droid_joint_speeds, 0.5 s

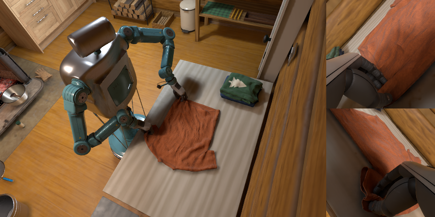R joints 11 36 -44 135 5 -80 41, 351 -131 17, 0 0 -100, 96 27 0, 18, tips 15 29 125, 21 60 126, 4 63 125. L joints 57 52 -85 122 18 -68 76, 437 181 16, 1 -1 -100, -99 11 -1, 21, tips 15 -28 125, 21 -64 126, 4 -64 125. Torso joints 303. Base. Camera 846 -587 1223, -33 45 -83, 89 44 -11

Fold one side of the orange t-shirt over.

[0.02, -0.02, 0.00, -0.03, 0.01, 0.00, -0.01, 1.00, 0.000, 0.013, -0.001, 0.000, -0.021, -0.002, 0.000, -0.016, 0.000, 0.01, -0.02, 0.01, -0.03, 0.02, 0.01, -0.02, 1.00, 0.001, -0.015, -0.002, 0.000, 0.018, -0.001, 0.000, 0.016, -0.001, 0.000, 0.000, 0.000, 0.000]
